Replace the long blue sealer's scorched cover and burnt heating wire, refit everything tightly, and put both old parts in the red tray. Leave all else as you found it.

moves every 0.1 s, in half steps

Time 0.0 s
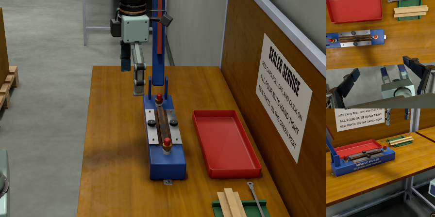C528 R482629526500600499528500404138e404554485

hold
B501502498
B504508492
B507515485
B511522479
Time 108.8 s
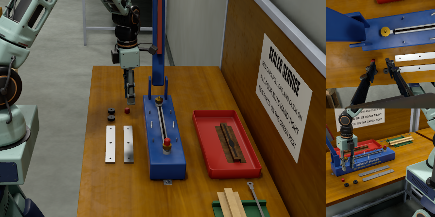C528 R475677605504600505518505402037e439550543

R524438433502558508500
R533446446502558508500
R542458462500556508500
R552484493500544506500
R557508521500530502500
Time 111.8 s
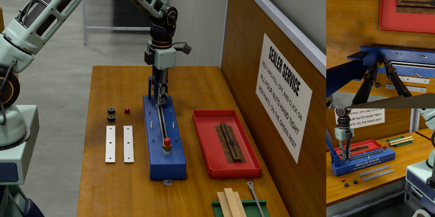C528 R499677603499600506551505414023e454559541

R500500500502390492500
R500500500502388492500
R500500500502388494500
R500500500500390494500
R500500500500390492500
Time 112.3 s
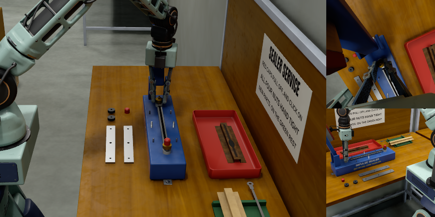C528 R499676603499600506600501502023e461562533

R500500500500388492500
R500500500502390492500
R500500500502390492500
R500500500501388490500
R500500500501388490500e524520473
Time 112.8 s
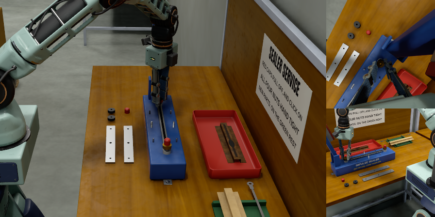C528 R499676604499600505548496588023e468567528

R500502500504388492500
R500502500504390494500
R500502500504390494500
R500502500504388494500
R500502500502396494500
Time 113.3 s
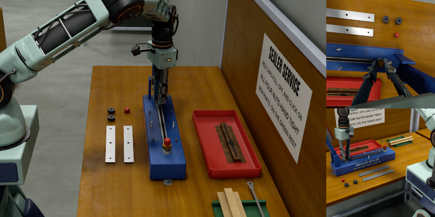C528 R500676604499600506448495586023e474573522

R500502500502436496500
hold
hold
hold
R500500500502520500510
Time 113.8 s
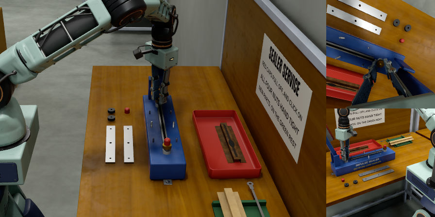C528 R500676604499600506434495575023e476575520

R500500500502542502500
R500498500500572504500
R500498500500598506500
R500500500500608506500e481478515
R500500500500610508500
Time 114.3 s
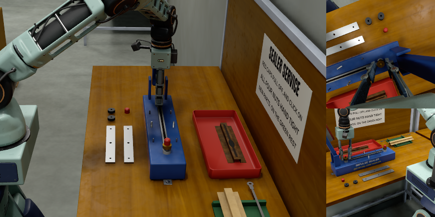C528 R499676603500600506509494599033e472570524

R502500500500610508500
R500498502500610506500
R500498500500610506500
R500500500500612508500
R500500500500612508500
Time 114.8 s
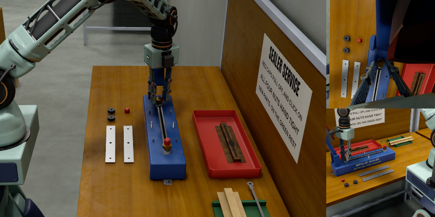C528 R499676603499600507591498541033e465564529

R500500500498610506500
R500500500498610506500
R500500500500610508500
R500500500500612508500
R500500500500612508500
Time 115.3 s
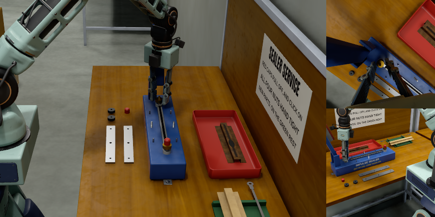C528 R500676603499600507581504442033e458560536

R498500502500610506500
R500500500500612506500e481492519
R500498500500612508500
R500500498500610508500
R500502500500610508500
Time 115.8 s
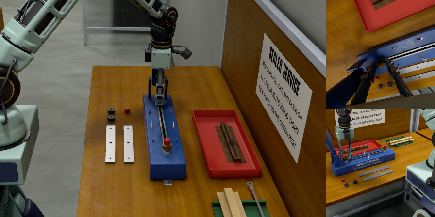C528 R499676603500600507490507401033e452558542

R498502500498604508500
R500500500500564504500
R500500500500522500500
hold
R500500500
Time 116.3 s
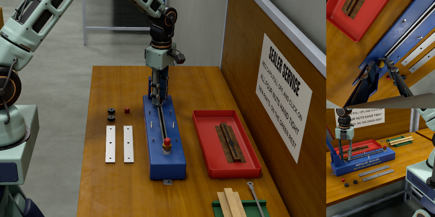C528 R499677603500600507452506412033e449557546

R500500500500496500467
R500500500500480500500
R500500500500460498500
R500500500500428496500
R500500500500402494500
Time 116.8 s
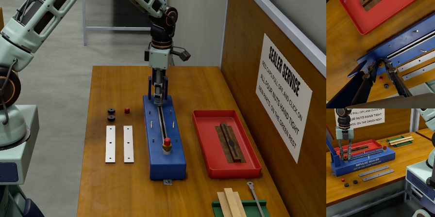C528 R499677603499600506492506401025e451558544

R500500500502392492500
R500500500502390492500
R500500500502390492500
R500500500500390494500
R500500500500390494500
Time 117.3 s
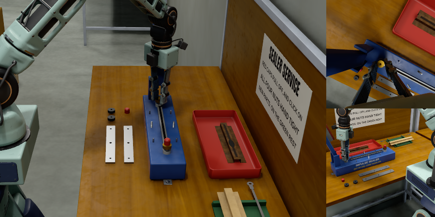C528 R499676603499600506582504443025e457560538

R500500500500388492500
R500500500500390492500
R500500500500390492500e526516472
R500500500502388492500
R500500500502388492500
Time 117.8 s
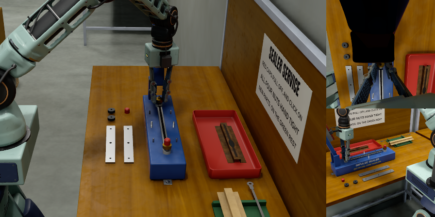C528 R499676603499600506591499542025e464564531

R500500500502390492500
R500500500501388490500
R500500500501390490500
R500500500502390492500
R500500500504390494500
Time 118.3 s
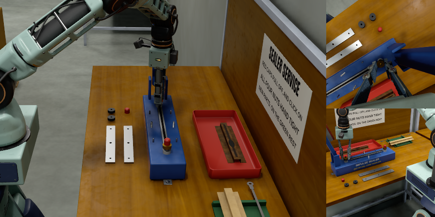C528 R499676604499600505508495600025e470569526

R500500500504388494500
R500500500504388494500e526526470
R500500500504396494500
R500500500502436496500
hold
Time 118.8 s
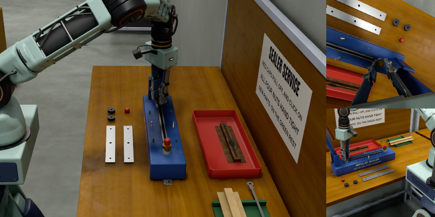C528 R499676604500600506433495574025e476575520

hold
hold
R500500500500520502510
R500500500500542504508
R500498500500572504500
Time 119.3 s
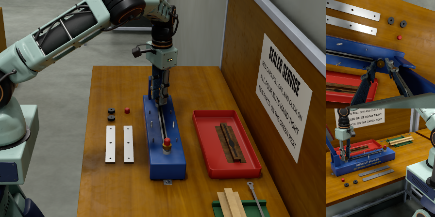C528 R500676604499600506451494587033e475574521

R500498500500598506500
R500500500500610506500
R500500500500610506500e479478517
R500500500500612506500
R500500500500610508500
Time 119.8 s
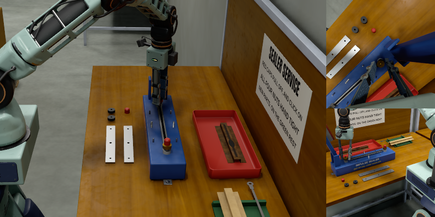C528 R500676603500600507549494587033e469567526

R500500500500612508500
R500500500500610506500
R500498500498612506500
R500498500498612508500
R500500500500612508500
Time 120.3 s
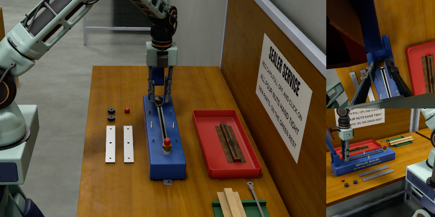C528 R500676603499600506600501501033e462562532

R500500500500610506500
R500500500500610506500
R500500502500610508500
R500500500500610508500
R500500500500610506500
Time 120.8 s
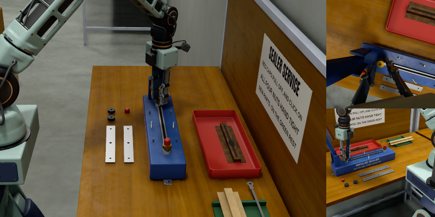C528 R500676603499600507550506414033e456559539

R498500500500610506500e481494519
R500500500500610508500
R500502498500610508500
R500500500500604508500
R498500500500564504500
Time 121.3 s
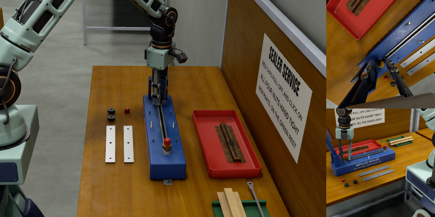C528 R499676603499600507456506411033e450558545

R500500500
R500500500
hold
R500500500500496500467
R500500500500482500500
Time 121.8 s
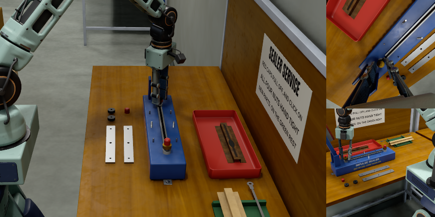C528 R499676603500600507455506411029e449557545

R500500500500460498500
R500500500500428494500
R500500500500404492500
R500500500500392494500
R500500500500390494500
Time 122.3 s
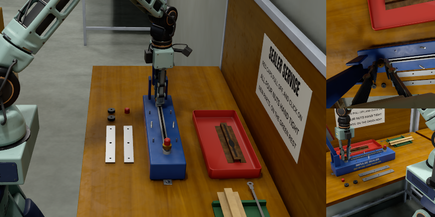C528 R499676603499600506532506405023e453558541

R500500500500388492500
R500500500502388492500
R500500500502388494500
R500500500500388494500
R500500500500388492500
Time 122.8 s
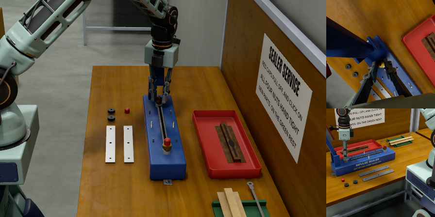C528 R499676603499600506598502481023e460561535

R500500500502388492500e526514470
R500500500502390492500
R500500500502388492500
R500500500501390490500
R500500500501390490500
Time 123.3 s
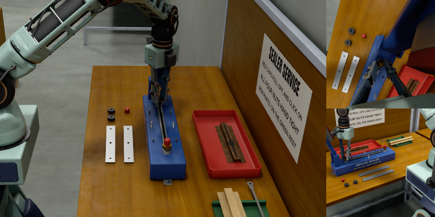C528 R499676604499600506566496575023e467566528

R500500500502388492500
R500500500502388492500
R500500500504390492500e524524471
R500500500504390492500
R500500500504388494500
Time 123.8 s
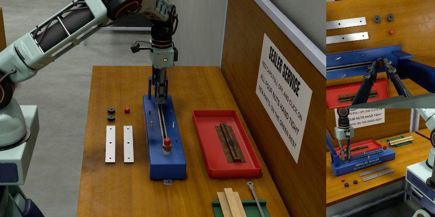C528 R499676604500600506467495594023e473572523

R500500500502396494500
R500500500502436496500
hold
hold
hold
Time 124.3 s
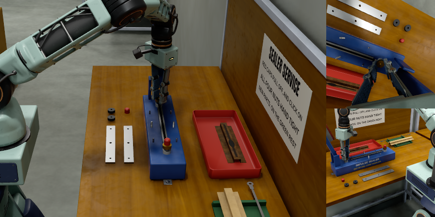C528 R499676604500600506433495574023e476575520

R500500500500518502510
R500500500500542502500
R500500500502574504500
R500498500502596506500
R500498500500608508500e481478515
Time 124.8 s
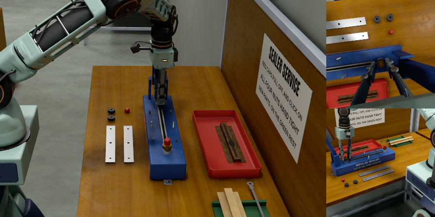C528 R500676603500600507488493599033e473571522

R500500500500612508500
R500500500498612506500
R500498500498612506500
R500498502500610506500
R500500500500610508500
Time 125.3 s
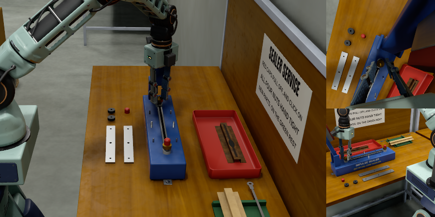C528 R499676603500600507580496559033e466565528

R500500500500612508500
R500500500500610506500
R500500500500610506500e479486521
R500500500500610508500
R500502500500612508500
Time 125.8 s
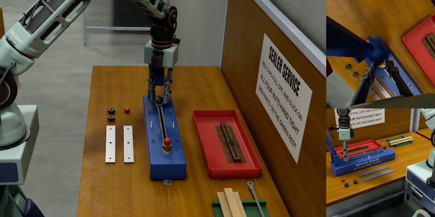C528 R500676603499600507592503460033e460561534

R500500500498612508500
R500498500498610508500
R500500500500610506500
R500500500500612506500
R500500500500612508500
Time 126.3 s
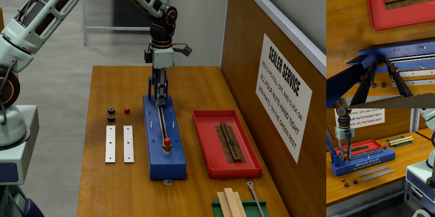C528 R499676603500600507511507401033e453558541

R500502500500612508500
R500502500500604506500
R498500500500564504500
R500498500500522502500
hold
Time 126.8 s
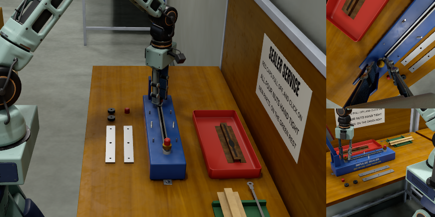C528 R499676603499600507452506413033e449557546

hold
R500502500500480498467
R500500500500458496500
R500500498500428496500
R500500500500402494500
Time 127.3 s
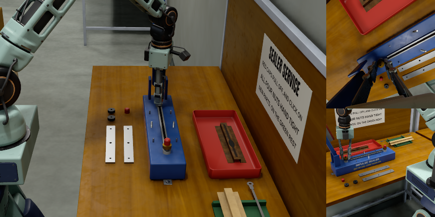C528 R499676603499600507491507401025e451558544

R500500500500392492500e526506472
R500500500500388492500
R500500500500388494500
R500500500502390494500
R500500500502388492500
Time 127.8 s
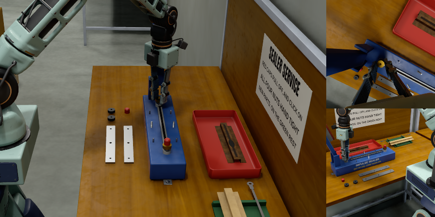C528 R499676603499600507582504443025e458560537

R500500500500390492500
R500500500500388492500
R500498500500388492500
R500498500500390492500
R500498500500390492500
